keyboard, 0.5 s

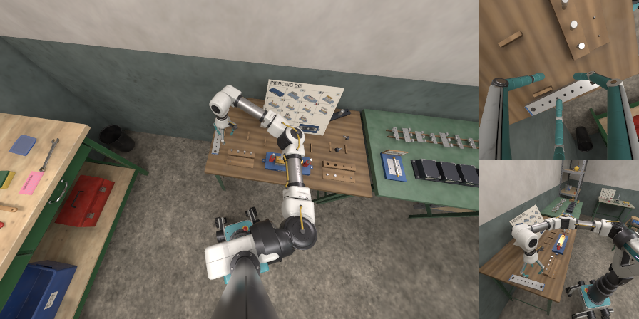R -92 867 501, -1 100 -1, -90 -1 -44, 70, tips 0 -42 199, 36 21 199, -36 21 199. Base. Camera 938, 0 93 37, 100 0 0

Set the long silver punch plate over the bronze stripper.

> a39 f6 w19 e20
